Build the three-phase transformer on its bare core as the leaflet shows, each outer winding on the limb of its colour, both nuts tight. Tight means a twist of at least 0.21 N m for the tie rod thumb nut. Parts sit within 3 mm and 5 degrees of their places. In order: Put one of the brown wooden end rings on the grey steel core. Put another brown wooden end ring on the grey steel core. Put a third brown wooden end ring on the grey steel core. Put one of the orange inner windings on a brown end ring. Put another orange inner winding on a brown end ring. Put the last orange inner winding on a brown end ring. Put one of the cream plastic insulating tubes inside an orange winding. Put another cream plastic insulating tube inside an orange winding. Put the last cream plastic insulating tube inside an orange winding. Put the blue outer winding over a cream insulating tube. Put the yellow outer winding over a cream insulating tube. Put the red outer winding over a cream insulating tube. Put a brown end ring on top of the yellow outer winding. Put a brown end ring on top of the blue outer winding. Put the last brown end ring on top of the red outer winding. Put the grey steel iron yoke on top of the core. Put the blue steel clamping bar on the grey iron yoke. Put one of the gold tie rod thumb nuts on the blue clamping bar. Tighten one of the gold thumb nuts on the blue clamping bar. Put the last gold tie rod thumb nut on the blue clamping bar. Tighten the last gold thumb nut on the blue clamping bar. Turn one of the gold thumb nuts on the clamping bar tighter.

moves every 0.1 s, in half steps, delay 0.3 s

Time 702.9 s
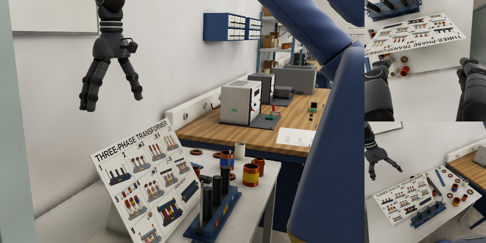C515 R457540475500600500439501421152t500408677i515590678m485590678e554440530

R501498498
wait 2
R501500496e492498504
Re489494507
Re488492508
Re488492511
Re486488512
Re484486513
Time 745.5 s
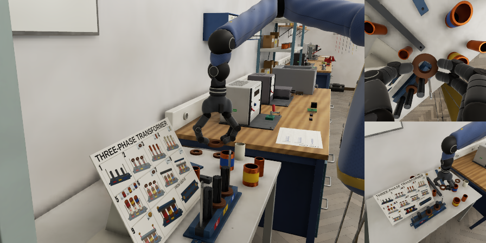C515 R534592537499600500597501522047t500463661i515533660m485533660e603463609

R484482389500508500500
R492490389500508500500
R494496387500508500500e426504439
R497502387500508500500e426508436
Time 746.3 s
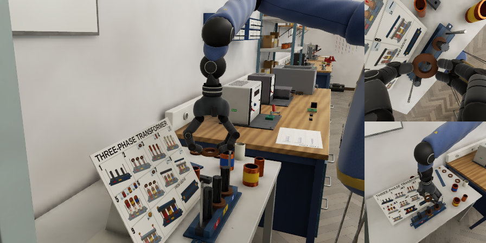C515 R526584494500600501599500510047t500463661i515533660m485533660e569458583

R485546414500506500500
R490550448
R497548479499502501500
R501528499
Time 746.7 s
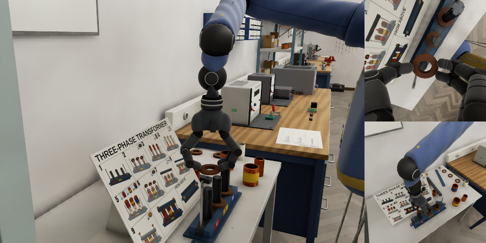C515 R523590469500600501600500503047t500463661i515533660m485533660e554463566

hold
R501498499
R501498496
hold
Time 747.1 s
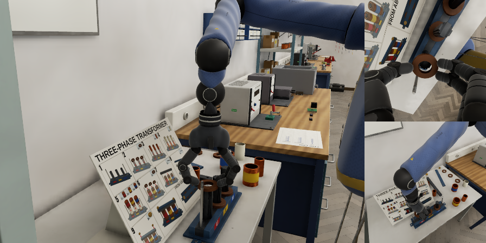C515 R522599465500600500600500502047t500463661i515533660m485533660e548471560

hold
R501500499500500503500
R503502500500500506500
R503504500502500507500
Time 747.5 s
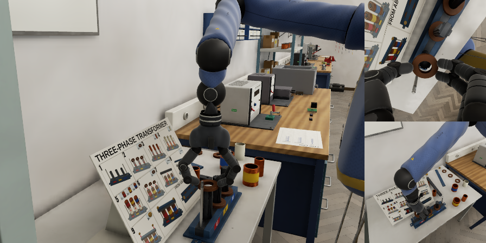C515 R522599465500600500600500502047t500463661i515533660m485533660e548471561

R500506497
R501506496
R500508497
hold
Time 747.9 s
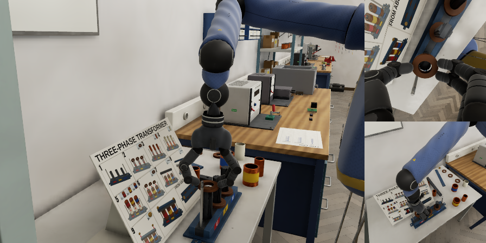C515 R523599466497600500600503502047t500463661i515533660m485533660e548471561

R500502497
hold
hold
R501518496
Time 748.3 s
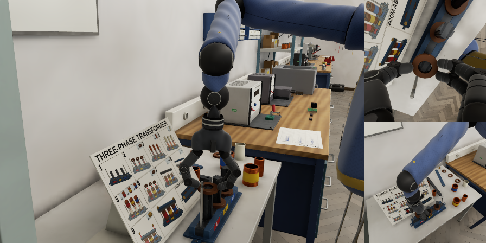C515 R522601465496600501600504502047t500463661i515533660m485533660e548472561

R501540499
R501556499
R500558500e493542499
R503562497e491544495
R503560497e493544496
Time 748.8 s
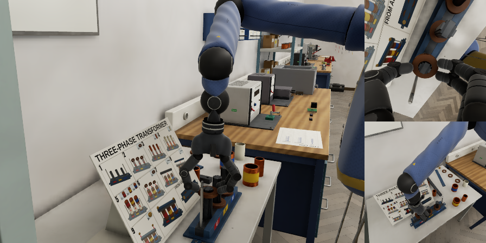C515 R523605465496600500600504502047t500463661i515533660m485533660e547476561

R501548499
R500534500
R501516499
hold
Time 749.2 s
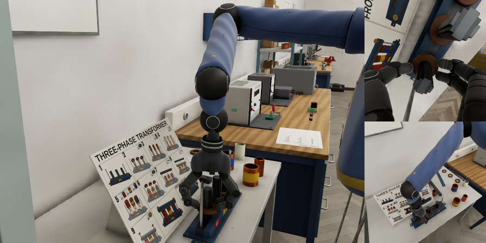C515 R523618465497600500600503502048t500463661i515533660m485533660e545485559

R501498499
hold
Rt500504498i500496499m500496499
Rt500502500i500499500m500499500
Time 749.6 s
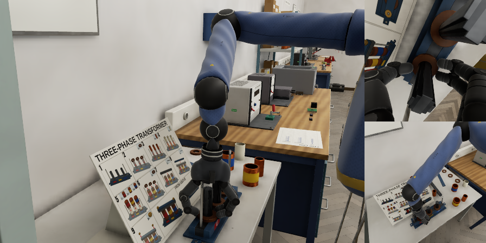C515 R523623465496600500600504502048t500463661i515533660m485533660e544489559

Rt500500501i500501500m500501500
Rt500499503i500503502m500503502
Rt500496506i500504504m500504504
Rt500496506i500504505m500504505
Rt500495505
Rt500495503
Rt500497500
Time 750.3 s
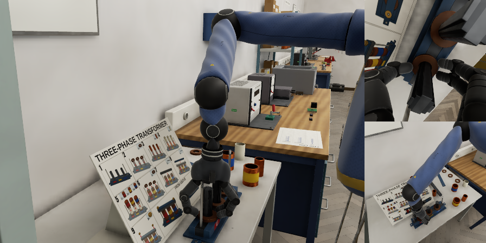C515 R523623466496600500600504502052t500461664i515536662m485536662e545488559

Rt500498499
Rt500503497i500501502m500501502
Ri500501502
R500494497
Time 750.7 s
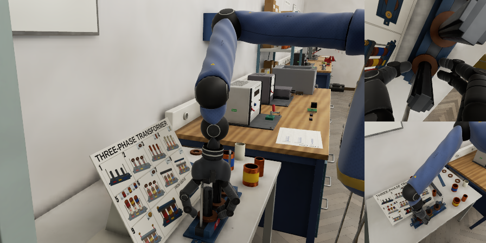C515 R523623466496600500600504502059t500457669i515538665m485538665e545488559

R500478497i500502502
R500456497500500500500i500501501
R500428497500500497500
R501410496i500499499
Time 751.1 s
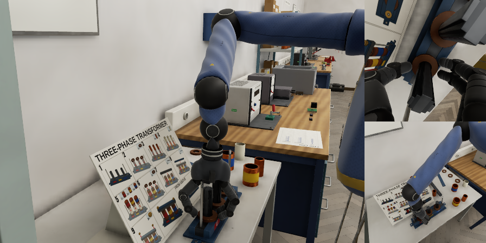C515 R523622466496600501600504502057t500460666i515538667m485539667e545488559

R500400494500500497500e516428509
R500404497500500494500e517430508
R500424497e516446509
R500446497
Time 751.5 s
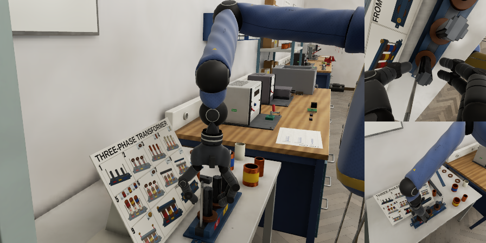C515 R523610466497600500600503502057t500460666i515539667m485539667e546479561

R500472497
hold
hold
hold
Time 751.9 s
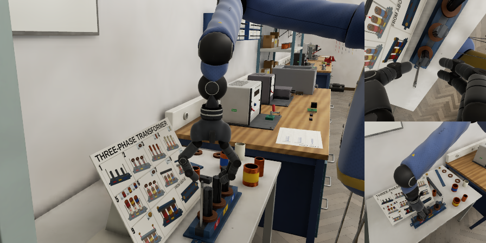C515 R523593466499600500600501502056t500460666i515539667m485539667e549467562

hold
Rt500497502i500503502m500502502
Rt500485509i500511507m500514508
R500498497t500467513i500532513m500532512
Rt500459509i500541510m500540509
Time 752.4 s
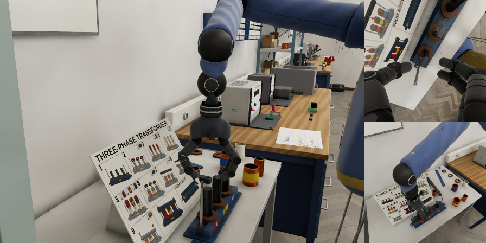C515 R523592466500600500600500502056t500460666i515539667m485539667e550466561

Rt500466502i500536503m500534502
Rm500519499
Rt500492498i500509498m500509499
hold
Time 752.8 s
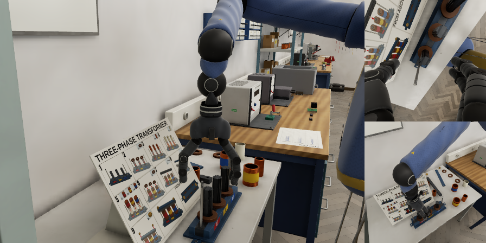C515 R523592466500600500600500502133t500421679i515576680m485577680e550466561

hold
R506486505t500508500i500491500m500491500
R512476516500502500500t500512500i500488500m500488500
R523470534500504500500t500511500i500488500m500489500
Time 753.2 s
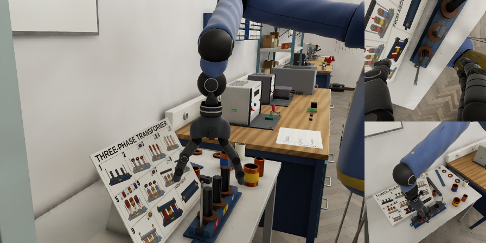C515 R523592466500600500600500502152t500409677i515590678m485591678e550466561

R532470548500506500500t500509499i500489499m500490499
R539472556500508500500t500507500i500489500m500490500
R540476560501510499500t500506500i500488500m500490500e553482558
R542478561501510499500t500506500i500488500m500489500e557482559
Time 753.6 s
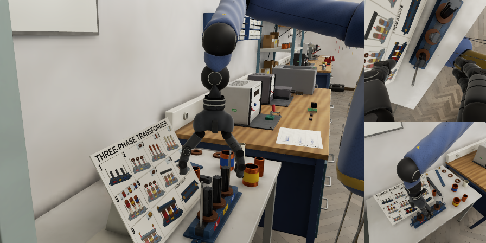C515 R526588471499600500600501500134t500421677i515577678m485578679e553464566

R540480563501508499500t500507500i500488500m500489500e562488563
R542484564500508497500t500508500i500488500m500489500e566492564
R543486566500510497500t500508500i500488500m500489500e570492563
R545486564501510499500t500508500i500488500m500489500
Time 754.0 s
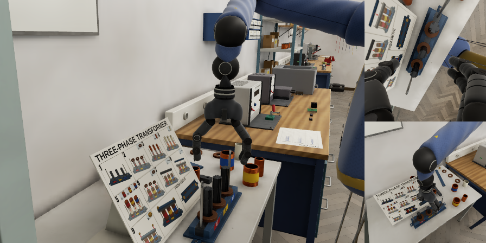C515 R534583484499600500600501493111t500429677i515562678m485564678e564459578

R543488563501510499500t500509500i500488500m500489500
R543490566501508499500t500509500i500488500m500488500
R543494566501508499500t500510500i500489500m500488500
R543494566500510500500t500509500i500495500m500489500e584502553
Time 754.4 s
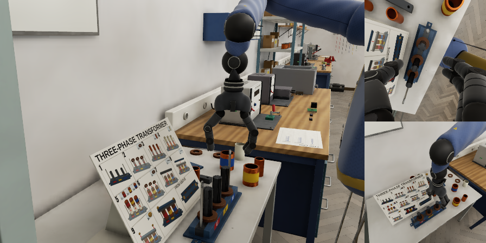C515 R543581499500600500599500486088t500439677i515547678m485551678e578457591

R542494564500510500500t500511500i500496500m500494500e586498550
R543496566501510499500t500512500m500496500
R543500566501508499500t500512500e587490540
R543502566501508499500t500502499i500497499m500496499e588472530
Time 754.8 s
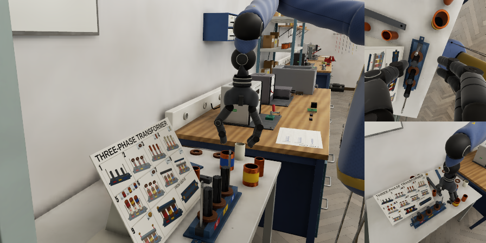C515 R552579513499600499598500480064t500451677i515537678m485538679e595457602

R542504564503510500500t500503500i500499500m500499500e588482533
R543506566501510499500t500502500e593508537
R542510564500510500500e594524539
R543516566500510500500e595526534
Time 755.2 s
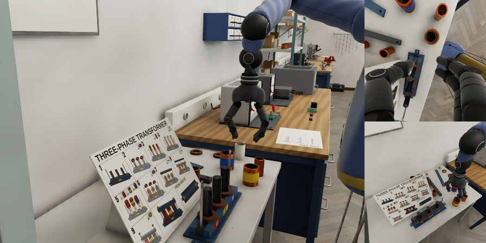C515 R561580528500600500596500474051t500461677i515534678m485534678e612454610

R543520563503508500500
R540526560503508500500
R537532557501508499500
R537544552501508499500
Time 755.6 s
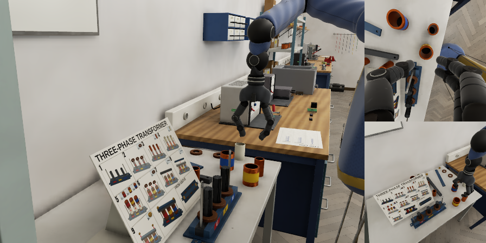C515 R568582540500600499595500467048t500463677i515534678m485535678e631457618

R532552545501506501500
R524556533501506501500
R515556522
R508546509
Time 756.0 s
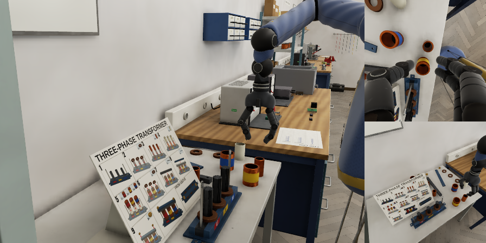C515 R576590553500600500593500462048t500464677i515534678m485535678e647465623

R503534503
R503516500
hold
hold
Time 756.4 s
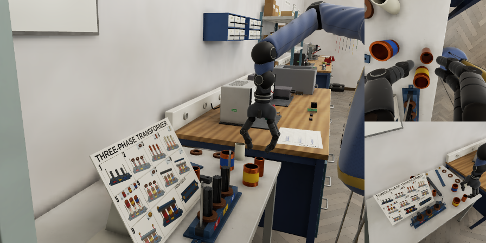C515 R580602559500600500592500460048t500464677i515534678m485535678e652474626

hold
R501506496
R503520494
R503544494
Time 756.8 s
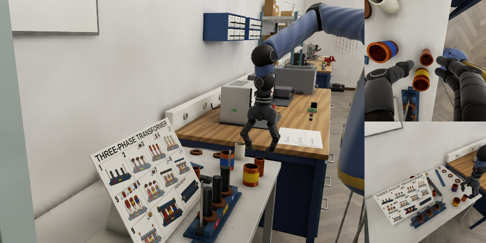C515 R580604559500600500592500460048t500464677i515534678m485535678e652476626

R503564497
R503564497
R501548499
R501524496
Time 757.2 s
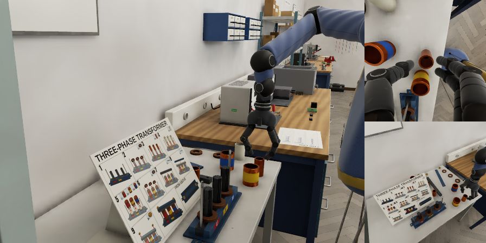C515 R580611558500600500592500460048t500464677i515534678m485535678e651479626

hold
hold
hold
Rt500505500i500496500m500495500
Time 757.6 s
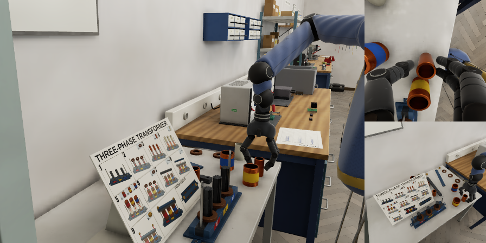C515 R581620558500600500592500460048t500464677i515534678m485535678e649486627

Rt500512500i500489500m500488500
Rt500508498i500494499m500494498
Rt500502500i500498500m500497500
Rt500502500i500499500m500498500
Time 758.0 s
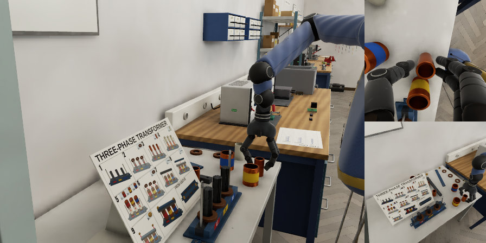C515 R581620558500600500592500460043t500466677i515532678m485532678e649487627

Rt500513497i500491498m500490498
Rt500523492i500483495m500482495
Rt500527488i500479493m500479492
R500494497t500523490i500482494m500481493
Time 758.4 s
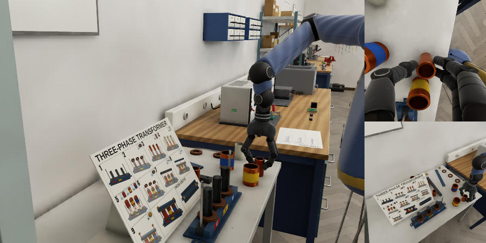C515 R581620558500600500592500460032t500472677i515527678m485526678e649487627

R500472497t500520492i500483495m500482494
R498446496t500518493i500484495m500483494e511466497
R491418486t500518494i500485496m500484495e505448494
R484400475t500517494m500485495e495438490
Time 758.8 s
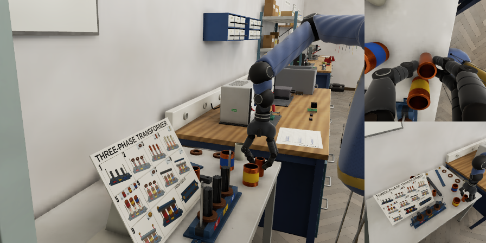C515 R581619558500600500592500460028t500475676i515526678m485525678e649487627

R476396457i500486495e477438487
R470404444t500516495i500487496m500486496e458438484
R468418428500500497500t500515495e434444478
R467430417i500488496m500487496e421450475
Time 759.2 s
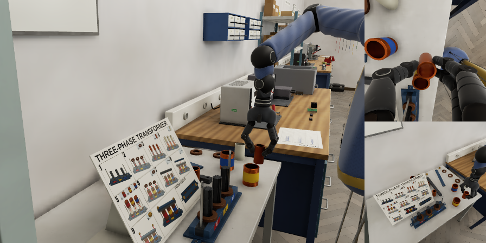C515 R579602556499600500592501460028t500474676i515525678m485525678e649477626

R469442405t500515495e409452467
R469450400t500514495i500489496m500488496e404456463
R467458398e400462456
R462466399i500489497e398468452
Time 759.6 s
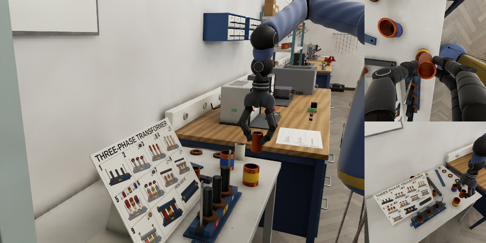C515 R573588543500600500591500460028t500474676i515525678m485525678e635464621

R451476402e397478448
R437482409e399484445
R421490424e409494448
R412500440e421506453
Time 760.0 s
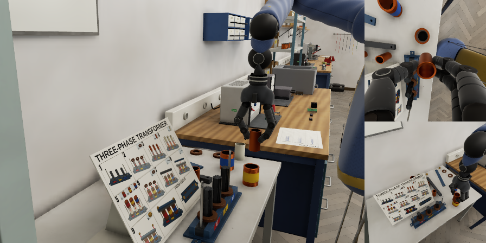C515 R565579520500600501591500460029t500474676i515525678m485525678e612454610

R406514461e436520464
R415528478e449532476
R446540489e465538488
R481542497e481536497
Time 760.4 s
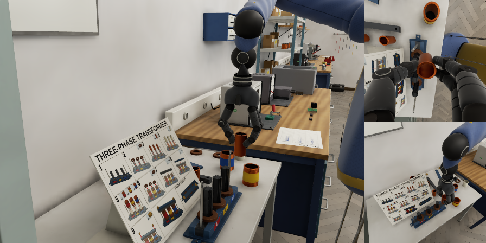C515 R548579506501600501591499460029t500474676i515525678m485525678e590452597

R501528499
R504508498
hold
hold
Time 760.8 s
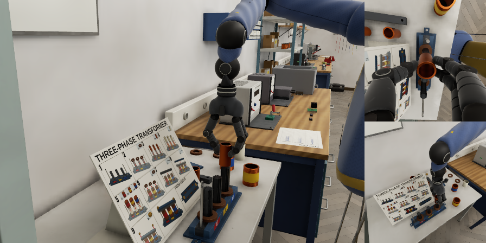C515 R538586504501600500591499459029t500474676i515525678m485525678e581458593

hold
R500500497
R500502500
R501502499
R501504499501500499500
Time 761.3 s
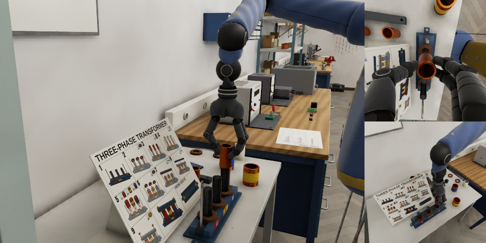C515 R539587504500600500591500460029t500474676i515525678m485525678e580459593

R501504496
R500504497
R500502497
hold
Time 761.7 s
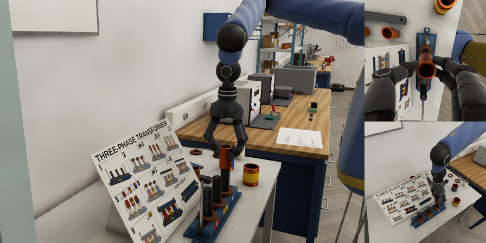C515 R539589504501600500591500460029t500474676i515525678m485525678e580460593

hold
hold
R500514497
R501534499
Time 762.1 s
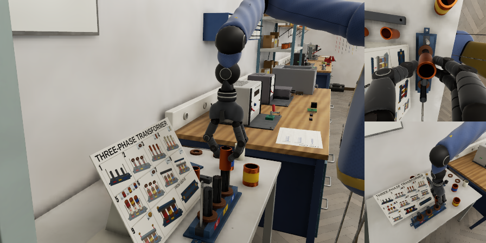C515 R539590504501600500591499460029t500474676i515525678m485525678e579461593

R501550499
R501552499
R503554497e492544506
R503552497e492540503
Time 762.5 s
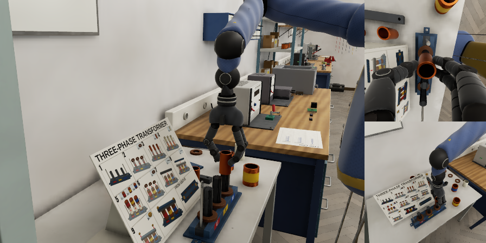C515 R539595504501600500591499460029t500474676i515525678m485525678e578464593

R503542497e495534503
R501528499e499526504
R501514499e502514504
hold
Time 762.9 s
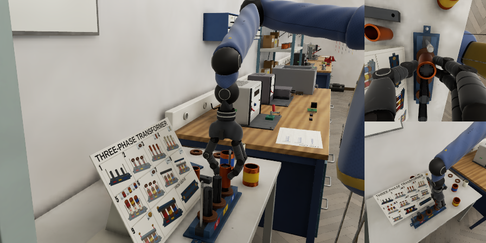C515 R539606504501600500591499460029t500474676i515525678m485525678e576473593

hold
R500498497
hold
hold
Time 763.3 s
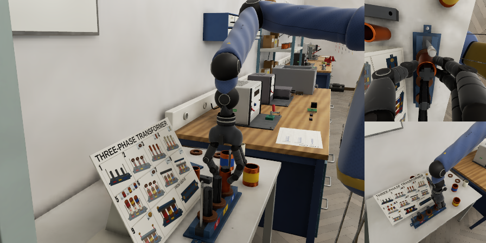C515 R539609504501600500591499460029t500474676i515525678m485525678e575476593

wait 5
Rt500509497i500492497m500492497
Rt500503499i500498499m500498499
R501498499t500499500i500501500m500501500
Rt500498500i500502500m500502500
Rt500497500i500503500m500503500
Rt500496500i500504500m500504500
Rt500493500i500507500m500507500
hold
hold
Ri500501500m500501500
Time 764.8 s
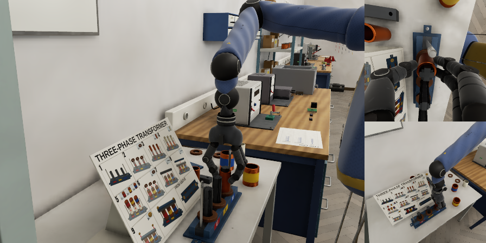C515 R539609505501600500591499460036t500470676i515529678m485529678e575476593

Rt500499500
hold
R501492496
R501472496
R500446497
R500418497
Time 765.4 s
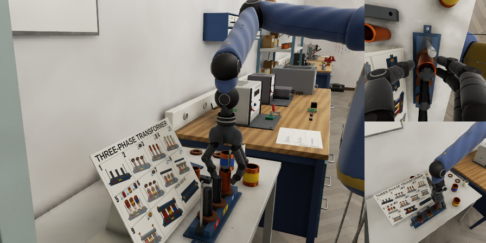C515 R539609505501600500591499460048t500464676i515535678m485535678e575476593

R497402500e530428505
R488398511500502500500e539424508
R475406526e546434514
R456428549500504500500e545458516
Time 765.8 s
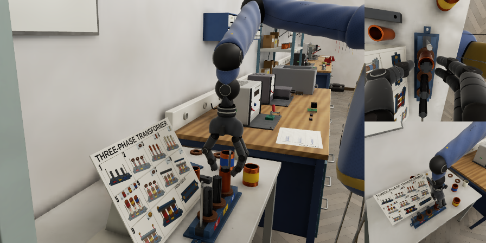C515 R539599504501600500591500460048t500464676i515535678m485535678e577469593

R440456567500506500500e541482523
R433492575500508500500e528506523
R435518576500508500500e515518516
R441544568500506500500
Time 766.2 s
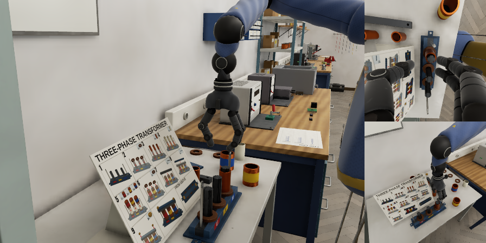C515 R534581510500600500591500458048t500464676i515535678m485535678e586455595

R449564557501506501500
R465584539
R480590522503502503500
R492578509e483550501
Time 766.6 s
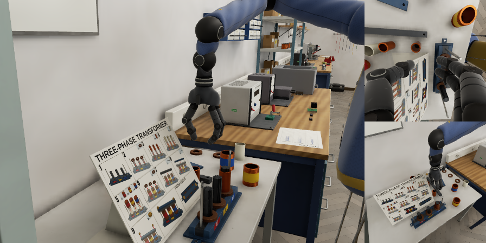C515 R520583526501600499589499454048t500464676i515535678m485535678e589458599

R499554499e489534501
R501526496
hold
R503498497
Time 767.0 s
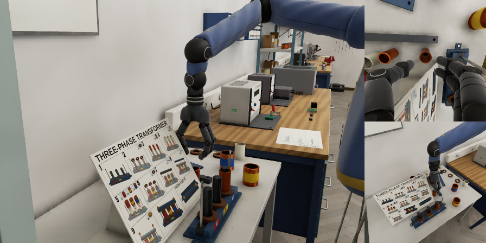C515 R515599532501600500588499452048t500464676i515535678m485535678e585469600

hold
R500500497
R500508497
R501520496
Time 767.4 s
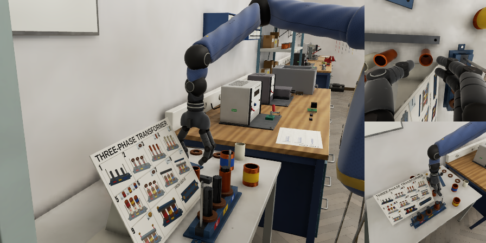C515 R515604532500600500588500452048t500464676i515535678m485535678e585471600

R501546496
R501564496
R501564499
R500544497
